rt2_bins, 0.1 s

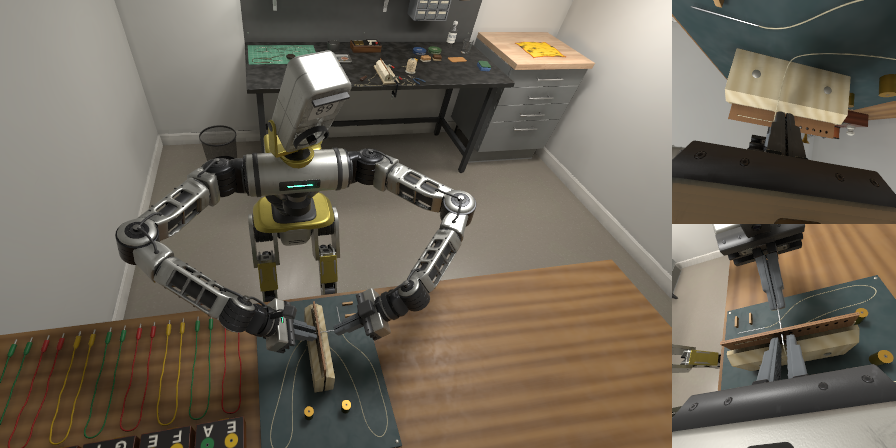R 486 -26 956, 1 77 -64, 100 -1 0, 10. L 487 50 956, -1 -82 -58, 100 -2 1, 1. Base. Camera 915 -106 1808, -67 19 -72, 20 98 7

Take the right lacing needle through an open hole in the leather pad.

0 128 128 128 128 128 128 255 128 128 128 128 128 128 255 128 128 128
